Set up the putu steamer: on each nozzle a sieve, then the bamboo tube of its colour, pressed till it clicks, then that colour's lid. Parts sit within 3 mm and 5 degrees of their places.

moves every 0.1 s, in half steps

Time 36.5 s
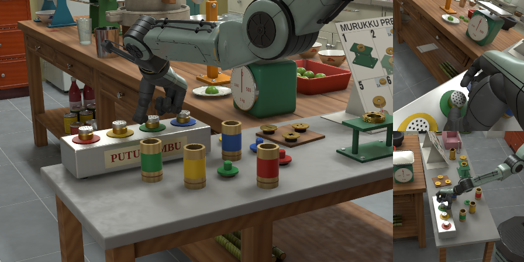C518 R474607609476596516554499584029t522522629i522589630m508552586r487548577e535540512

R500488500
R502480496500502500500r500500501
R511470491502504500500r500500501
R521464481502506502500m500500501
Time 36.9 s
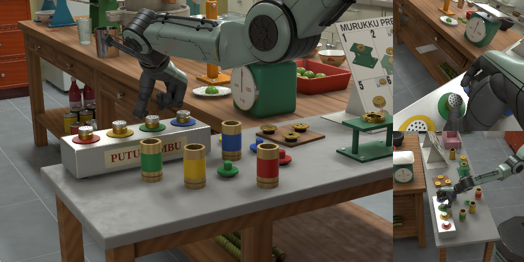C518 R475602609477596517555499583030t522522629i522590631m508552589r487548579e536542511

R534472470502510502500
R538482466504510502500
R528490474504506502500
R517494485
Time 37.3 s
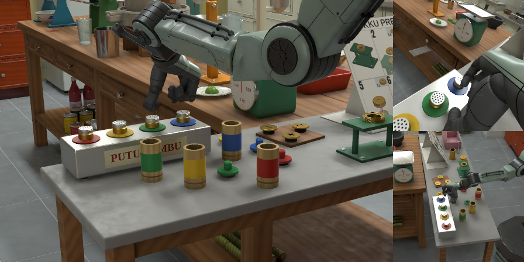C518 R482597603475595521560498580030t522522629i522590631m508552590r487548580e543549504

R506498494
hold
hold
hold
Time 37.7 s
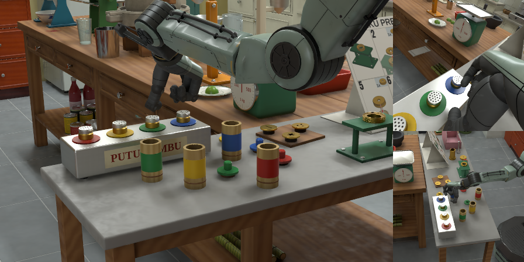C518 R483597602476595521560498580030t522522629i522590631m508552590r487548580e543550503

Ri500501501
Rt500497506i500506508m499500507
Rt501487516i502518517m498506529
Rt499474518i504528516m498535551
Rt499472511i505526507m502564548
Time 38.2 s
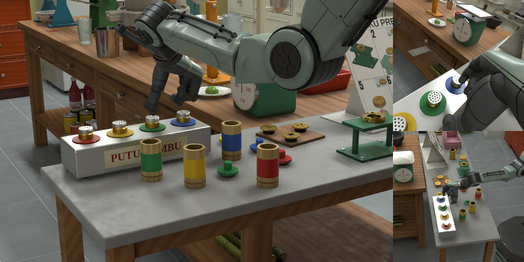C518 R483597602476595521560498580060t522508645i525614648m507559623r487548580e543550503

Rt499480502m505562527
Rt498491499i505504500m500537506
Rt498496499i503501500m500515499
Rt499498500i503500501m498506500
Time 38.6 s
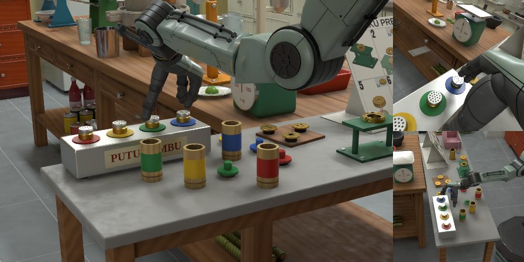C518 R483597602476595521560498580115t520488647i530625649m509623650r487548580e543550503

hold
Rm500501500
hold
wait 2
R507498492500502500500t500506501i500495501m500498500
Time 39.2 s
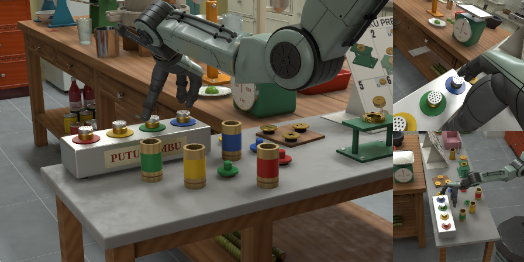C518 R483597602476595521560498580115t520487647i531625649m508626650r487548580e543550503

R517498485500504500500t500509501i500492501m500495500
R532500472502506502500t500511501i500490500m500492500
R545500461504510504500t500510500i500491500m500490500
R558500448506514504500t500510500i500491500m500489500
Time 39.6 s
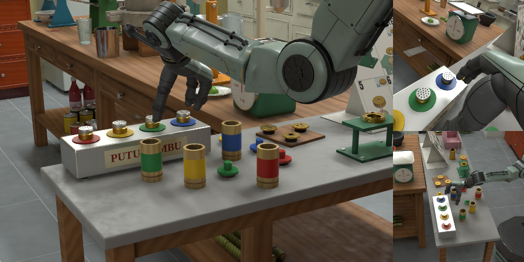C518 R490597596475594523564498576096t520500649i531613650m508617650r487548580e549555497

R568500438508518505500t500511500i500490500m500489500
R573500433508522507500t500511500i500489500m500490500
R575500433510524507500t500505500i500496500m500490500
R574502435510526507500t500503500i500496500m500495500
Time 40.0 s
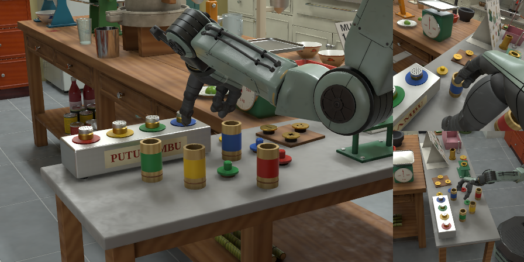C518 R505596583475591534576497565071t520512649i531601650m508603650r487548580e562564483

R575502433510528507500t500502500i500497500m500495500
R575502433510528507500m500499500
R575504433510528507500t499500500i500499500m500499500
R572506435510528507500t500501500i500499500m500499500
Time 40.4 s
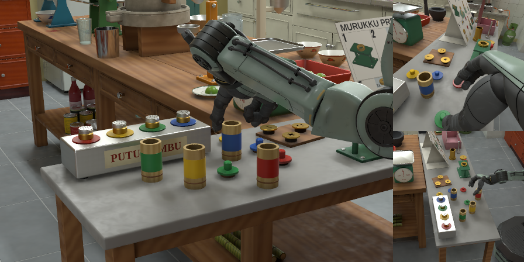C518 R522596568478586545588498548067t520513649i531599650m508600650r487548580e575568471

R570508436510526507500t500505500i500497500m500497500r500500499
R560514446510522507500t500501500i500499500m500499500r499500500
R549518459506520504500r500500501
R530518476504514502500i500501500r500500501
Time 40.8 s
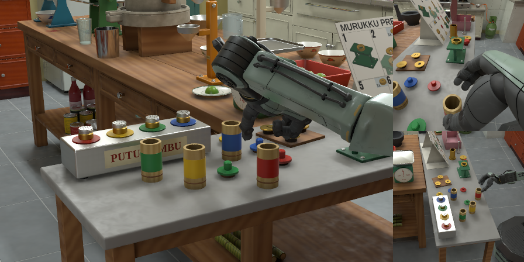C518 R535598558481582554594499534063t520516649i531597650m508598650r486548579e586569462

R513516491502508502500
R504510498
R502504500500502500500
hold
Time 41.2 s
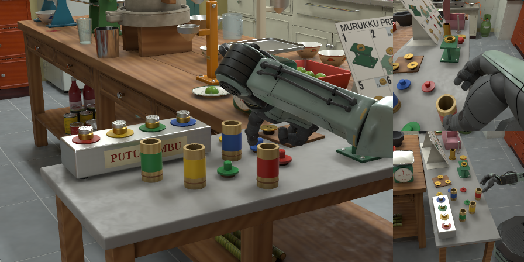C518 R538601556483581556596500528064t520515649i531598650m508598650r486548580e587569461

hold
R495518510t500502500i500498500m500498500
R493536522t500505500i500495500m500495500
R492540526i500495500m500495500
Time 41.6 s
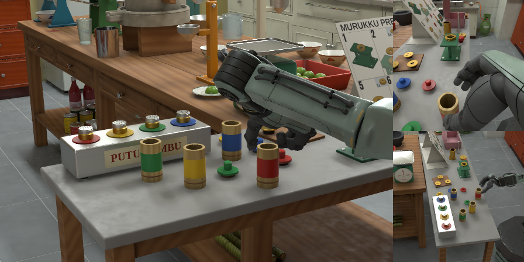C518 R537605558483581556596500528060t520516649i531596650m508596650r486548580e586569462

R495536522t500504500i500495500m500495500
R497526514t500504500i500495500m500495500
R497516508t500504500i500495500m500495500
Rt500504500i500495500m500495500
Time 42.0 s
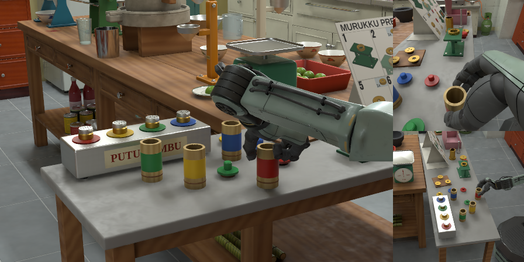C518 R536611562483581556596500528048t520522649i531589650m508589650r486548580e584569463

R500502502t500504500i500495500m500495500
Rt500504500i500495500m500495500
Rt500505500i500495500m500495500
Rt500501500i500499500m500499500
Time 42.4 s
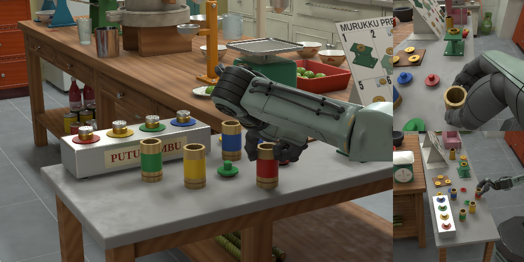C518 R536611562483581556596500528041t520525649i531584650m508584650r486548580e584569463

Rt501517496i499493498m500493497r500500498
R500498500t503533490i498485495m499486494r500500496
R500492500t504544484i497479493m499480492
R500484500t504542485r500500496
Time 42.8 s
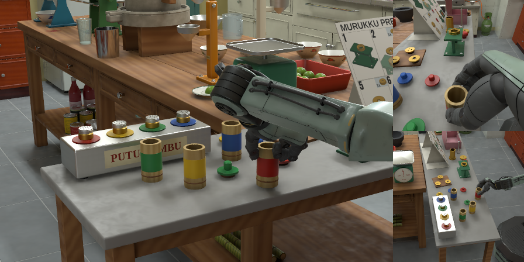C518 R536610562483581556596500528036t520528648i530583650m508584649r486548577e584569463

R498474500500498500500i498477494m500478492r500500497
R490466505500494498500t504542484i498477493r500500497
R469460520500488498500t503536488i498481495m499481493r500501497
R448456535500484500500t503530491i498485496m499484495r500501497
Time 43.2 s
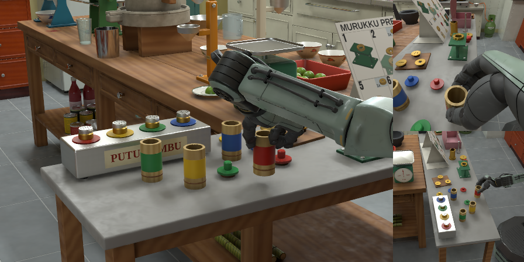C518 R533603564481581555594500533036t519528648i531582650m509584650r486549572e582569465

R429458545500480500500m499484494r500501497
R418460551500478500500r500501497
R414460550498474500500t504532490i497483495m499483494
R411460548498472500500t504536488i497481495m499481493r500501498
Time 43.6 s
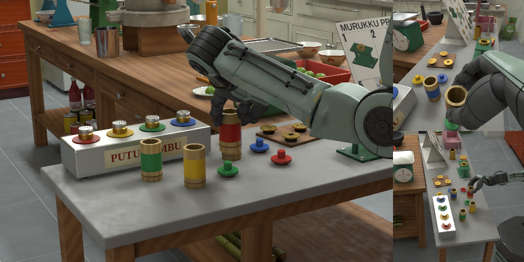C518 R515594574472582551588500548036t519528648i531582650m508584650r486550569e571567474

R409462542500472500500t505540485i497479493m499479491r500502499
R405466536500472500500t505542484i497478493m499478491
R402470532500470500500
R398472525500470500500
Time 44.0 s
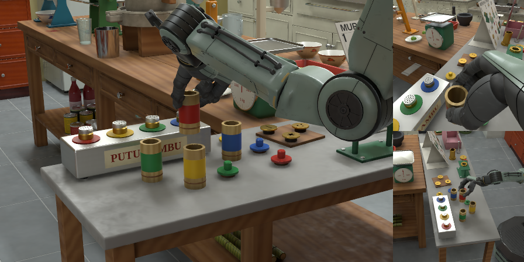C518 R496587581464582544577499564036t519528648i531582650m508584650r486552568e559563483

R396476521500470502500
R397478519500470502500
R395482517498472500500
R393486515498472500500
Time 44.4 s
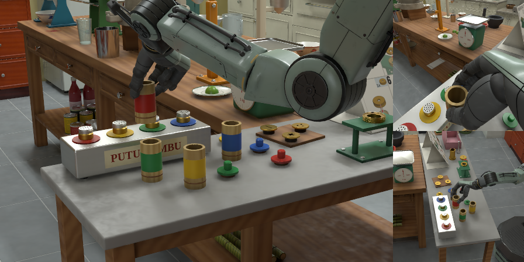C518 R470582586455583533559500581036t519528648i531582650m508584650r486552568e547557490

R393490515500472502500
R397494515500474502500
R407500512500478500500
R421506509500482500500
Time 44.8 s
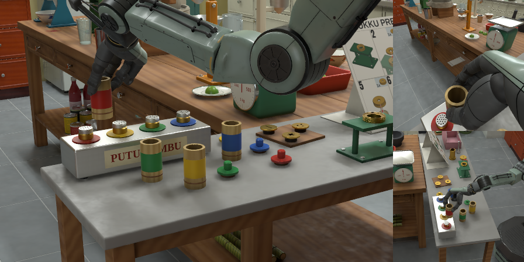C518 R449580589450583525544500590036t519528648i531582650m508584650r486552568e535548497

R450514505500488502500
R478518503500492502500
R496514500
Rt505539486i498479494m499479492r500500499
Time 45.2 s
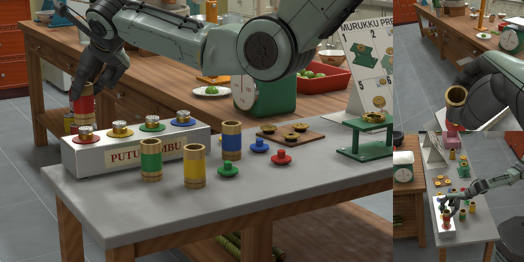C518 R439583590448583520536500593036t519528648i531582650m508584650r486552568e532545499

Rt504532490i498483495m499483494
R500502500t504530491i498484495m500484494
hold
R500506502
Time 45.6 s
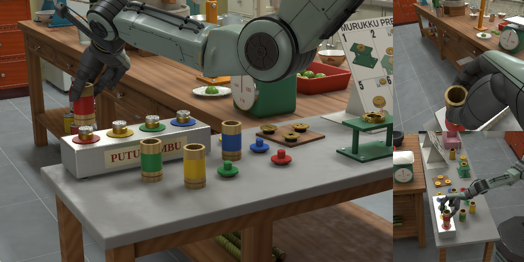C518 R439584590448583520536500593036t520528649i531583650m508584650r486552567e532545499

R498512502
R498514502
R500512500
R500512500
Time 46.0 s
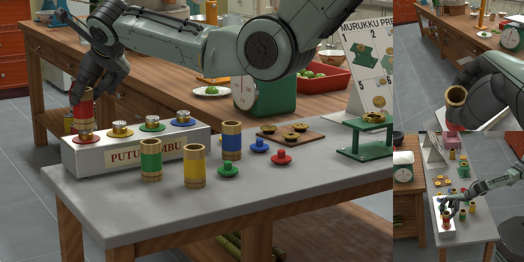C518 R439586590448583520536500593036t520528649i531582650m508584650r486552567e532545499

R500516500
R500518500
R502516500
R502510500
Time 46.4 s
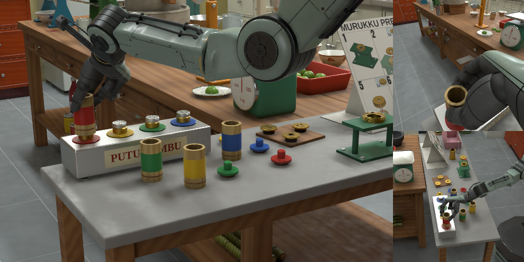C518 R439590590448583520536500593036t520528649i531582650m508583650r486552567e532545499

R500504500
hold
hold
R500506500
R500516500
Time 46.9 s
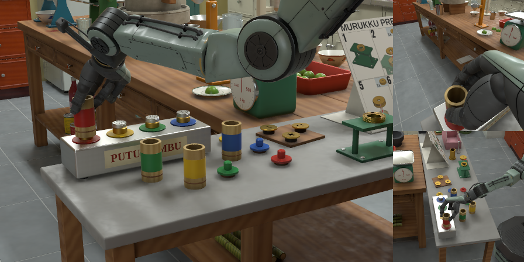C518 R439591590448583520536500593036t520528649i531582650m508583650r486552567e532545499

R500520500
R500520500
R500524500t503535489i498482495m499483494
R500528500t503539487i497480494m499481493
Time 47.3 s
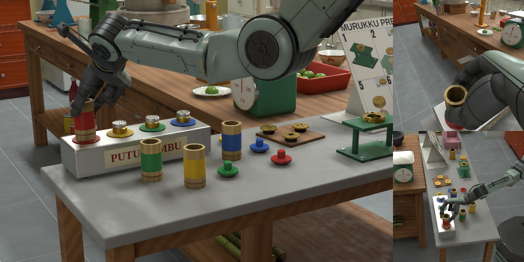C518 R439593590447582521536500593036t522528648i531582650m508583649r486552567e532545499

R500532500t503542484i497478493m499479492
R500532500t502543484m499480493
hold
R500530500
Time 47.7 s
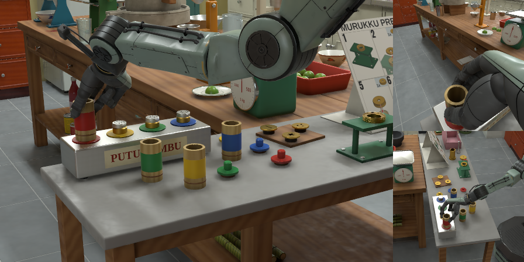C518 R439594590447582522536499593035t523527649i532581649m508582648r486552567e532545499

R500520500
R500510500
R500500500
R500490500
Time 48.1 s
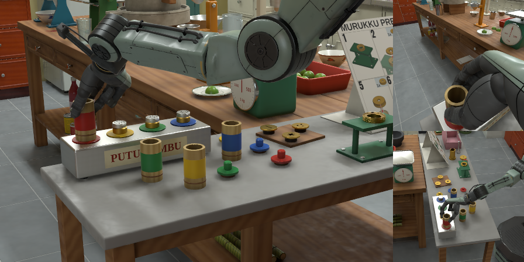C518 R439593590448583521536500593035t522527649i531581649m508582648r486552567e532545499

R500490500
Rt503539486i497482495m499482494
Rt504543484i497480494m499480493
hold
Rt503534490i498485496m500485495
R500496498t501512498i499495499m500495499
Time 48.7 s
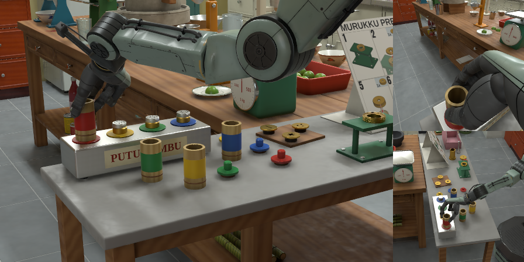C518 R439593590448583521536500593036t521527649i531581650m508582649r486552567e532545499

R500500498t501500500i500501500m500501500
Rt501500500
Rt500500499i500501500
Rt500500499m500500499
R502502500t500498500i500502500m500502500
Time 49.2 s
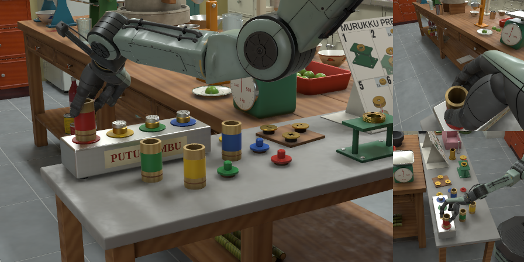C518 R439593590448583521536500593040t521525648i531583650m508585649r486552567e532545499

Rt499494500i500507500m500507500r500498504
Rt499491500i500510500m500511501r500497507
Rt499491500i500511500m500512501r500497509
R502502498i500508500r500499507
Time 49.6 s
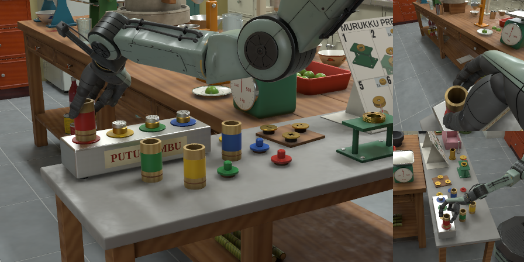C518 R439593590448583520536500593059t520516649i531594650m508596650r487549574e532545499

Rm500503500r500500505
R500502500r500500503
hold
R500500500r500500501
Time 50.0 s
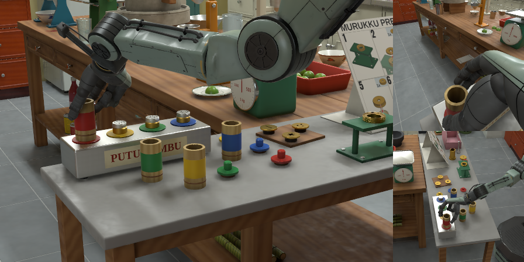C518 R439593590448583520536500593066t520513649i531598650m508599650r487548579e532545499

R502496498
R506488496
R514476495
R521462491t500501500
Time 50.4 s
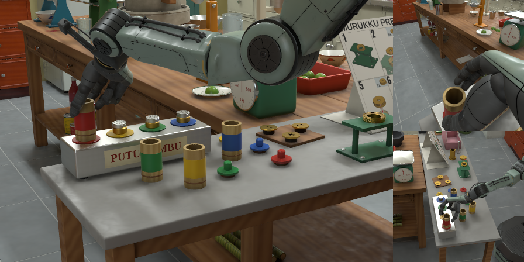C518 R440591589448583520536500593066t520513649i531598650m508599650r487549580e534547498

R531464488
R541478483500502500500
R556494474500504502500
R570508467502504504500
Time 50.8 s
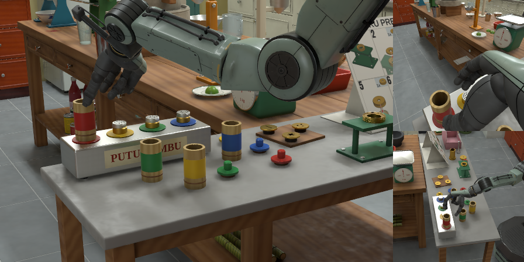C518 R450585585447582521538500593065t520514649i531598650m508599650r487549580e541553494

R583518461502504504500
R589520460502506502500
R591522458502506502500
R589524458502506504500
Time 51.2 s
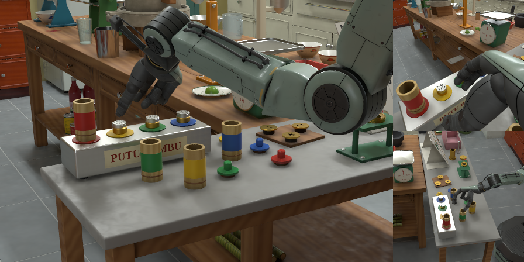C518 R469589576446581524541500591065t520514649i531598650m508599650r487549580e558563482

R587524458502506504500
R587524458502506504500
R589526460502506504500
R587526460502506502500
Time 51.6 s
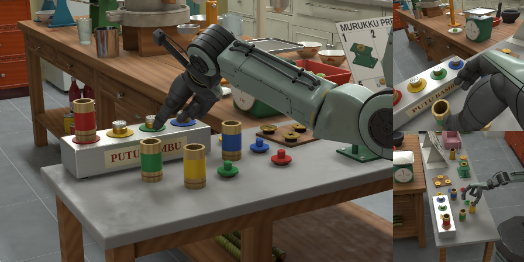C518 R489594567445578528545500589065t520514649i531598650m508599650r487549580e576568470

R579526463502506502500
R566526468502506502500
R546522477502504502500
R525520488500502502500
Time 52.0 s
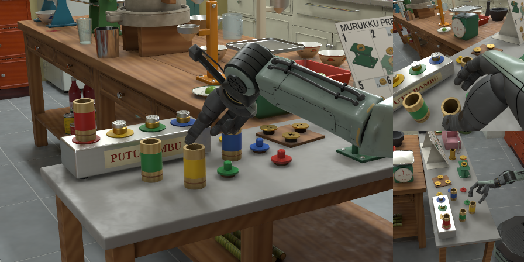C518 R504599561444577531549500587065t520514649i531598650m508599650r487549580e589569459

R510514497
R502506500
R500502500
hold
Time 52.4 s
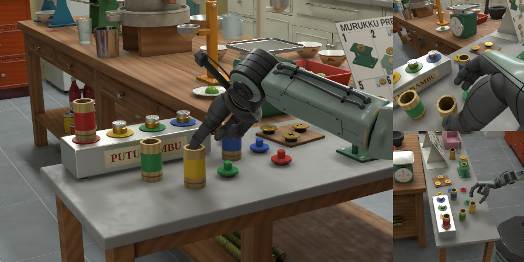C518 R505601560444577531549500587065t520514649i531598650m508599650r487549580e590569458

hold
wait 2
R498498502
hold
hold
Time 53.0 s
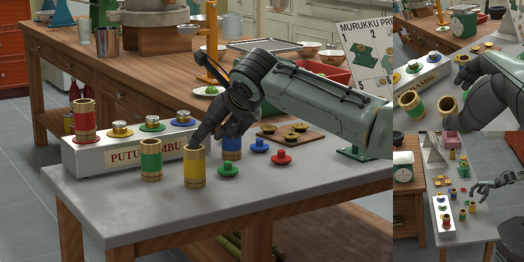C518 R505601560444577531549500587065t520514649i531598650m508599650r487549580e590569458

hold
R490518505t500504500i500496500m500496500
R481536511t500505500i500495500m500495500
R479540513t500505500i500495500m500495500
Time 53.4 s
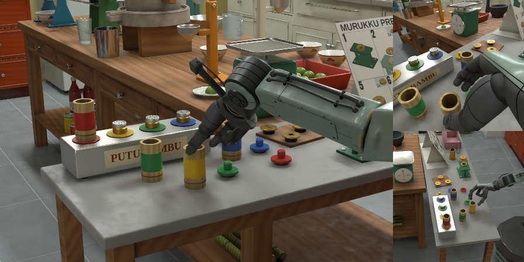C518 R502606562444577531549500587057t520518649i531594650m508595650r487549580e588569460

R481538511t500504500i500495500m500495500
R488528507t500504500i500495500m500495500
R492516503t499504500i500495500m500495500
Rt499504500i500495500m500495500
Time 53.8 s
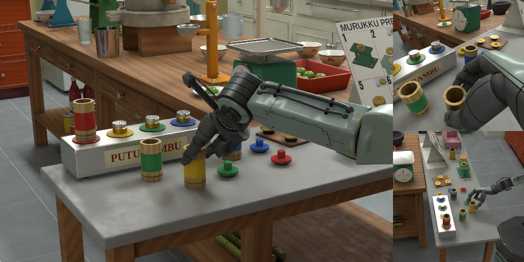C518 R499611563444577531549500587046t519523649i531588650m508588650r487549580e585569462

Rt500504500i500495500m500495500
R500500500t500504500i500495500m500495500
Rt500504500i500495500m500495500
Rt501508498i499496499m500496498
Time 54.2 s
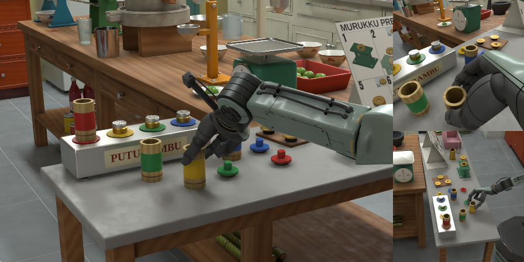C518 R499611563444577531549500587040t519525649i531584650m508584650r487549580e585569462

Rt502525494i499489497m500489496r500500497
R500500500t504540487i498482495m500483493r500500496
R500492500t504542485i498479494m499481493
R500484500t504543484i497477493m499479492r500500497
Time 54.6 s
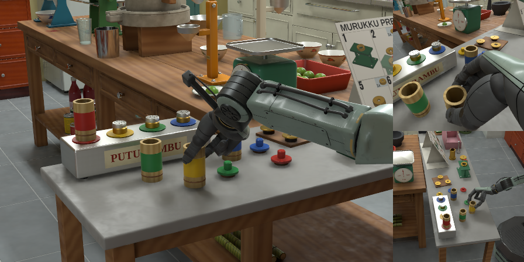C518 R499610563444577531549500587036t519528648i531583650m508583649r487549576e585569462

R500474502r500500497
R500464504t505542484r500500497
R493448518r500501497
R486436533
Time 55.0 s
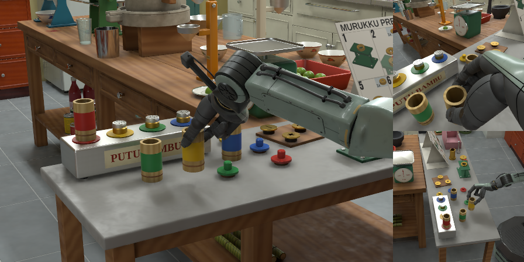C518 R499603565444577531549500587036t519528648i531583650m508583649r487549572e584569463

R477426549500498498500r500501497
R468426560
R451436567498498498500r500501497
R436448566498498498500
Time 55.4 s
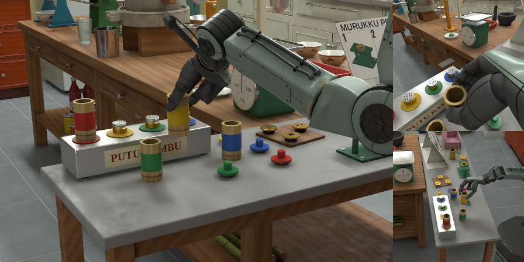C518 R489586579444578530547500588036t519528648i531583650m508583650r486551568e572567475

R422462561500498498500
R414476556500498498500
R410484554
R410490552500498500500
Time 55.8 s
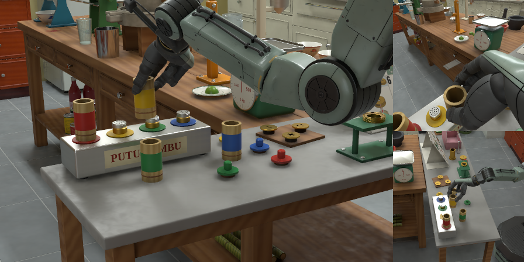C518 R470581592445579529546500589036t519528648i531583650m508583650r486551568e555560489

R419498547500498500500
R433506538500498500500
R459514521500498500500
R481518509
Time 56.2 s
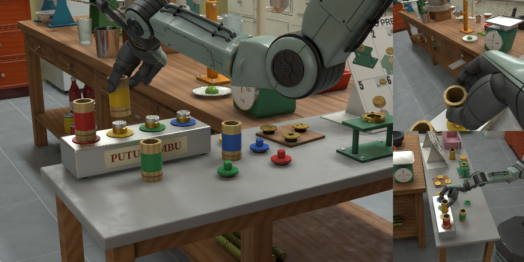C518 R458583599445579527545500589036t519528648i531583650m508583650r486551568e543552498

R496512500500500500500
R500502498
hold
hold
R500508502502500502500
